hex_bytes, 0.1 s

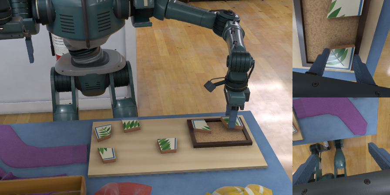R -401 468 921, 0 100 0, -99 0 -17, 110. L 269 688 924, 0 100 0, 6 0 100, 50. Base. Camera 738, 0 55 84, 100 1 0

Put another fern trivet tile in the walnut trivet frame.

8008008008008008000007F6813826800800800A41800800800
